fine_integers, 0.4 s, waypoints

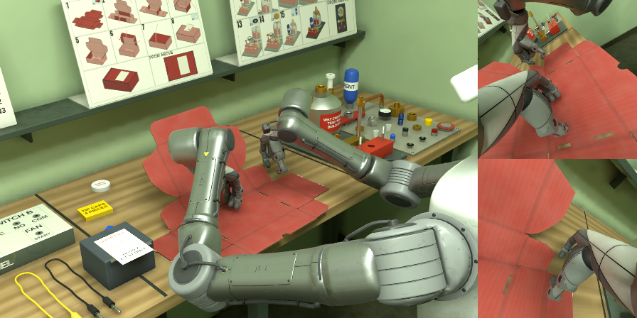R 750 -187 835, -10 3 -99, 95 -31 -10, 27, tips 15 21 122, 17 81 123, 7 47 81, -11 43 71. L 694 49 829, -2 3 -100, -18 98 3, 59, tips 12 -13 134, 25 -89 135, 6 -89 135, -11 -89 131. Base. Camera -261 893 1573, 66 -62 -43, -69 -72 -2
75025,-18700,83452,-24779,-17936,932,2724,1479,2060,12194,1654,8083,12339,653,4725,8064,-1051,4328,7130,69392,4931,82904,2795,-31151,-454,5922,1249,-1338,13390,2502,-8885,13546,635,-8875,13536,-1125,-8907,13127,0,0,0

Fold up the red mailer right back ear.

75067,-17781,81388,-24538,-18206,623,2770,1444,2060,12192,1648,8027,12338,652,4726,8073,-1049,4329,7123,69432,4935,80375,2803,-31276,-447,5968,1269,-1262,13392,2502,-8861,13544,638,-8852,13532,-1129,-8927,13124,3,-1,0
